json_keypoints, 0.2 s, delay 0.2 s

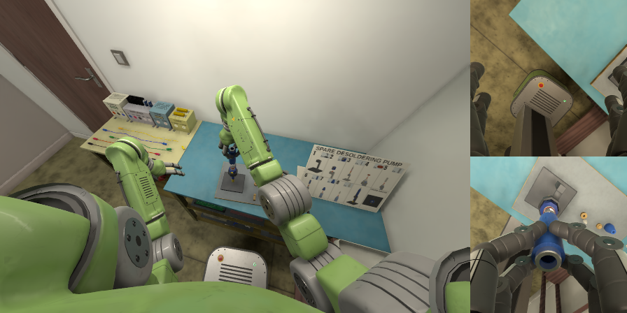R 499 85 311, -1 1 -100, 56 -83 -1, 1, tips 18 -9 145, 18 8 145, -18 10 145, -18 -10 145. L 371 361 232, 18 -2 -98, 60 -79 13, 126, tips 18 74 147, 18 -74 147, -18 -74 147, -18 74 147. Base. Camera 105 13 846, 57 9 -82, 15 -99 0
{"right": {"points": [499.6, 84.1, 431.2, 492.9, 93.6, 311.3, 504.8, 75.9, 311.1], "thumb": [18.5, -8.9, 145.2], "index": [18.4, 8.4, 145.4], "middle": [-18.4, 9.5, 144.8], "ring": [-18.4, -9.5, 145.3]}, "left": {"points": [349.3, 364.1, 349.9, 414.3, 303.3, 241.2, 327.2, 419.1, 222.6], "thumb": [18.4, 74.0, 146.6], "index": [18.4, -74.1, 146.5], "middle": [-18.4, -74.1, 146.5], "ring": [-18.4, 74.1, 146.5]}, "base": [0.0, 0.0, 0.000]}

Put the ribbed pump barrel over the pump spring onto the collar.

{"right": {"points": [499.3, 83.8, 390.6, 493.1, 93.0, 270.7, 504.2, 76.4, 270.5], "thumb": [17.5, -2.2, 142.4], "index": [19.4, -1.7, 141.2], "middle": [-17.4, -0.7, 140.5], "ring": [-17.4, 1.5, 141.3]}, "left": {"points": [349.4, 363.7, 350.0, 414.5, 303.1, 241.2, 327.4, 418.9, 222.7]}, "base": [-0.1, 0.1, 0.000]}
